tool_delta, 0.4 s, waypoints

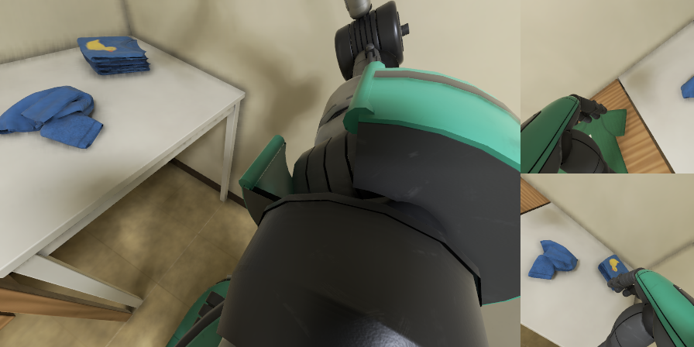R -129 60 432, 0 100 0, -89 0 46, 96, tips 15 -12 123, 21 106 124, 4 106 125, -13 107 122, -28 104 102. L -478 117 123, 0 100 0, 89 0 -46, 96, tips 15 12 123, 21 -106 124, 4 -106 125, -13 -107 122, -28 -104 102. Base. Head -63 46. Camera 401, 16 77 62, 98 -20 0

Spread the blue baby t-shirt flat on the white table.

R502513513500500495500 L511492508500500509500 E500500
